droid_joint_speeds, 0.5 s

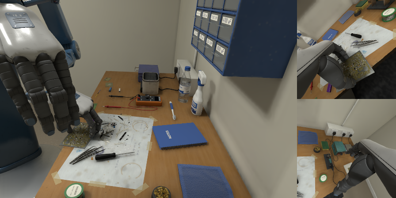R joints 47 12 -51 103 15 -99 53, 738 25 333, 0 0 -100, 100 0 0, 136, tips 21 -15 175, 30 148 177, 6 149 178, -18 150 173, -40 147 146. L joints -11 20 -32 118 -25 -86 72, 472 195 23, 0 2 -100, -82 -58 -1, 84, tips 21 -14 177, 34 -119 178, 8 -121 178, -14 -58 81, -31 -58 74. Torso joints 540. Camera 1131 -93 538, -61 65 -46, 71 70 4

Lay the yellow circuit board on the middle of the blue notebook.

[0.00, 0.00, 0.00, 0.00, 0.00, 0.00, 0.00, 0.00, 0.000, 0.000, 0.000, 0.000, 0.000, 0.000, 0.000, 0.000, 0.000, 0.000, 0.000, 0.000, 0.000, 0.000, 0.000, 0.06, -0.05, -0.04, -0.04, -0.01, -0.02, -0.04, 0.49, 0.000, 0.000, 0.000, 0.000, 0.000, 0.000, 0.000, 0.000, 0.000, 0.001, -0.003, -0.002, -0.001, -0.002, -0.003, 0.000]
